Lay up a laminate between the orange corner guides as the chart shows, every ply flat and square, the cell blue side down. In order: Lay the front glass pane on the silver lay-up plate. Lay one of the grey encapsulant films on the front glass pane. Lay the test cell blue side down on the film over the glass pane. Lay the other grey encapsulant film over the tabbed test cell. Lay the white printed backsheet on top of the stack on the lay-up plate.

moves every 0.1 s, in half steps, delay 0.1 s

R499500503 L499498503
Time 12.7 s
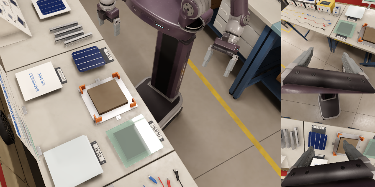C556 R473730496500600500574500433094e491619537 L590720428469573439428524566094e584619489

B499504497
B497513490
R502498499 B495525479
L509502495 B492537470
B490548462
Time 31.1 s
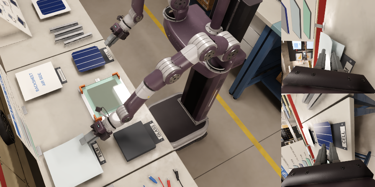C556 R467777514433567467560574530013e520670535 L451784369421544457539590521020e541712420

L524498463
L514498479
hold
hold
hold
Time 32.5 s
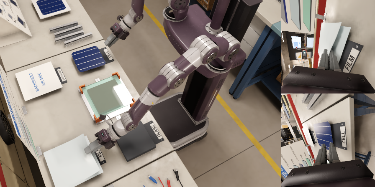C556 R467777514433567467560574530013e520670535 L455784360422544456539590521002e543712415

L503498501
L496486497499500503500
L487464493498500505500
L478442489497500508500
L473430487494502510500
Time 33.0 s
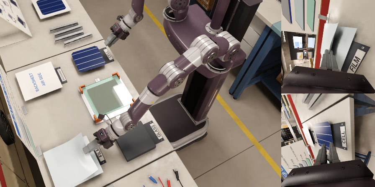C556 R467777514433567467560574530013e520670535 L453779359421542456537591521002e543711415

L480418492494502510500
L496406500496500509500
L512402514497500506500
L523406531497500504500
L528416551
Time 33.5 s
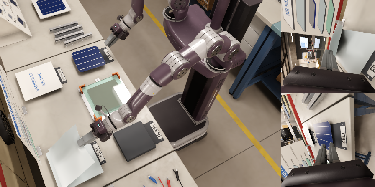C556 R467777514433567467560574530013e520670535 L452757359418534455530594516002e545698417

L530430568
L524446582501500497500
L511464591503500496500
L497480598503500494500
L487492601503500494500
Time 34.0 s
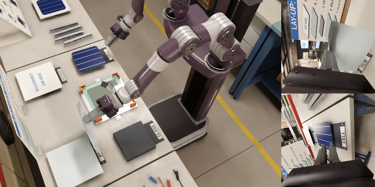C556 R467777514433567467560574530013e520670535 L457742379418536455531593517002e551677428

L481496602503500494500
L481498602503500494500
L482496600503500494500
L482498600503500494500
L482500592503500494500
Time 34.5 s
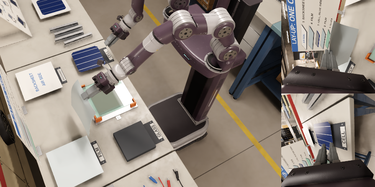C556 R467777514433567467560574530013e520670535 L451741406421542456536591521002e548671443

L486504582504500495500
L492506567503500496500
L495508556
L498506539502500499500
L500502518
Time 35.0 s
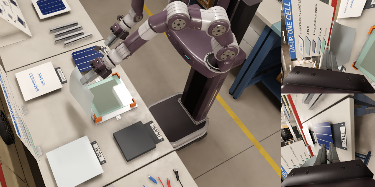C556 R467777515433567467560574529013e520670535 L448743425423546456540589523002e544670454

hold
hold
L504498498
hold
hold
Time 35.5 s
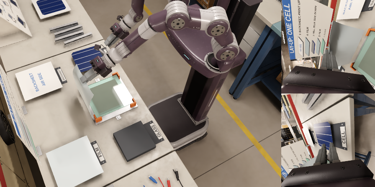C556 R467777515433567467560574530013e520670535 L447744427423546457540589523002e544670455

L504498498
hold
hold
hold
hold
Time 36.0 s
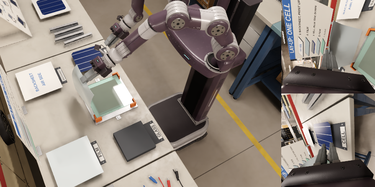C556 R467777515433567467560574529013e520670535 L448744426423546457540589523002e544670455

hold
hold
hold
hold
R498510496495500512500 L527510513
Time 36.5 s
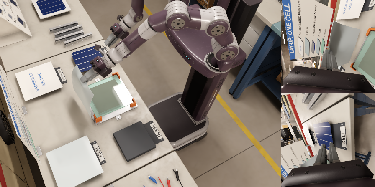C556 R467777515433567467560574529013e520670535 L448744426423546457540589523002e544670455

R495522496488500524500 L551522525
R495526496486500530500 L568530535
R495524496486500530500e463580506 L573534537501500497500e512498510
R496526497486500530500 L574538538
R496526497484500531500 L571542538502498495500
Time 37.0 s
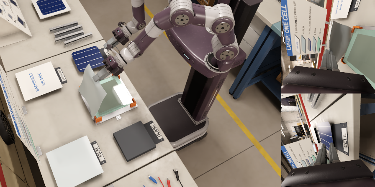C556 R465783513421548461543588521013e514683536 L462750434423547457540589523002e548669458

R495524496485500532500 L570548536
R498524496486500530500 L568554535503500496500
R500524496486500530500 L561558531503500496500
R498522496487500527500 L554560526503500496500
R486514491490500521500 L545562522503500496500
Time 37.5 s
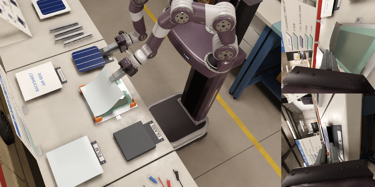C556 R464790512412520456518598508013e510707537 L478764444425550457543587525002e550672464

R475506486494502514500 L539562518
R471500483e455522478 L532558515501500497500
R474498484497500504500 L529554512
R483492489497500504500 L522548509501500497500
R492486493497500506500 L517538507
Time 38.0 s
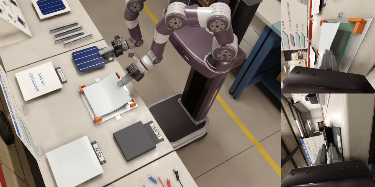C556 R456791509411509456508600503013e504717534 L487781448426552458545585526002e547683469

L512520505
hold
hold
L501500497
R499496498
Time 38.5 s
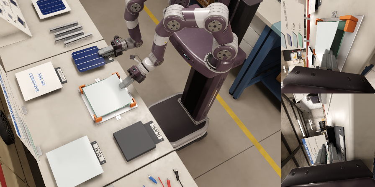C556 R456790509410507456506600502013e504717533 L488785449426552458546585526002e546687471

hold
hold
R499496498501500502487 L504498500500500500510
hold
L502498499
hold
